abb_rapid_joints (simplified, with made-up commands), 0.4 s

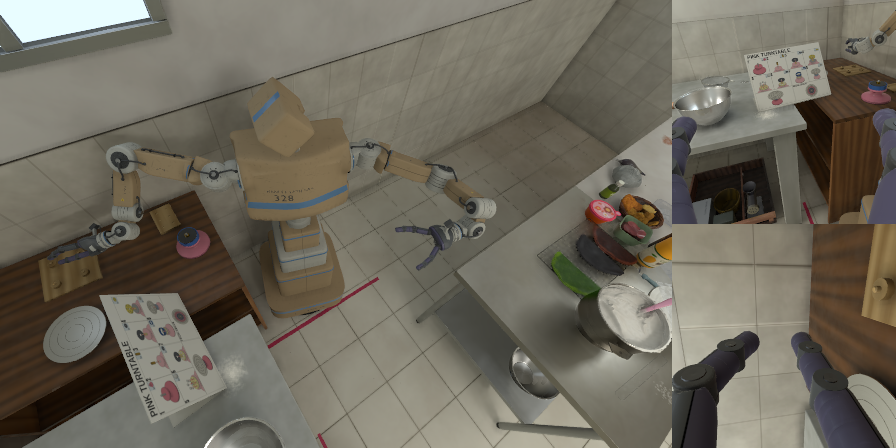R joints 61 118 -117 103 25 -61 -61, 110 -864 190, 15 -97 -21, -3 21 -98, 24, tips 0 -27 153, 0 13 157. L joints 84 59 -58 62 -84 69 114, 435 292 368, 8 -99 -7, -100 -7 -5, 126, tips 0 75 146, 0 -74 147. Torso joints 498. Base. Camera 787 -124 1235, -48 20 -85, 27 96 7
T_ROB_R: MoveAbsJ [61.2,118.2,-116.9,103.4,24.5,-60.5,-61.5], v10, fine, tool0;
T_ROB_R: g_MoveTo 24.1;
T_ROB_R: Set_thumb [0.0,-27.3,152.8];
T_ROB_R: Set_index [0.0,13.3,156.7];
T_ROB_L: MoveAbsJ [84.2,58.8,-58.2,62.4,-83.9,68.8,113.9], v10, fine, tool0;
T_ROB_L: g_MoveTo 126.1;
T_ROB_L: Set_thumb [0.0,74.5,146.0];
T_ROB_L: Set_index [0.0,-74.1,146.5];
Set_torso [498.1];
Set_base [0.0,0.0,0.0];

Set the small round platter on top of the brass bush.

T_ROB_R: MoveAbsJ [61.2,118.3,-116.9,103.4,24.6,-60.5,-61.5], v10, fine, tool0;
T_ROB_R: g_MoveTo 32.4;
T_ROB_R: Set_thumb [0.0,-35.1,147.9];
T_ROB_R: Set_index [0.0,12.9,156.8];
T_ROB_L: MoveAbsJ [84.1,58.9,-58.0,62.4,-83.9,68.8,114.0], v10, fine, tool0;
Set_base [-0.9,0.0,0.1];
